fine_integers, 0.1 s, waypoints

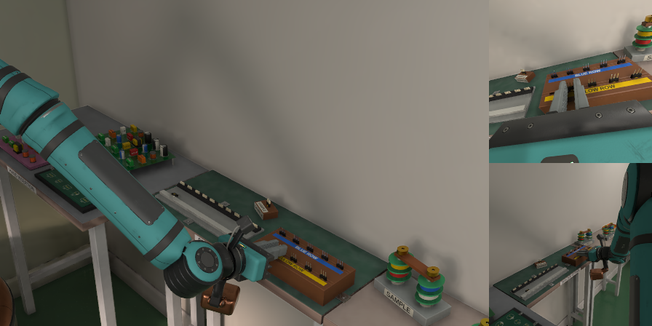R 947 -22 53, 64 72 -26, 74 -67 0, 14. Base. Camera 959 -1019 764, -7 88 -46, 100 8 1
94715,-2190,5337,-19767,-8833,-15128,1373,0,0,0

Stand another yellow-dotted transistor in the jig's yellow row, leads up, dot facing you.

94678,-2253,5345,-19886,-8802,-15100,2173,-1,-2,-2
